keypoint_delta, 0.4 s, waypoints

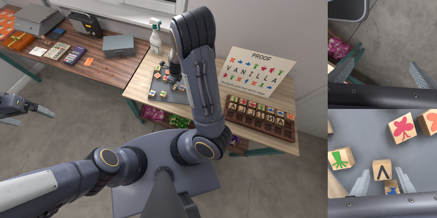R 64 664 470, 0 100 0, 47 0 88, 49. L -477 415 146, 0 100 0, -97 0 -25, 110. Base. Head -14 66. Camera 709, 0 91 41, 100 0 0

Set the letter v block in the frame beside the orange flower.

R502514501507501515490501483 L500500500 B500500500
